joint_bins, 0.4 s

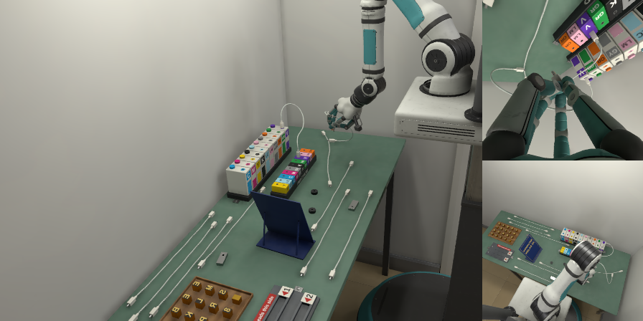R joints 25 39 144 -11 -45 -4, 470 -152 991, 65 -15 -74, 74 -12 67, 3, tips 0 -7 141, 10 -3 152, 7 7 144, -9 7 144, -13 -4 149. Torso joints 866. Base. Camera -80 1467 1775, 46 -75 -48, -87 -48 -10

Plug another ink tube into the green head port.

90 165 105 132 89 131 0 128 128 128 128 128 128 128 128 128 128 128 128 128 128 128 128 128 128 128
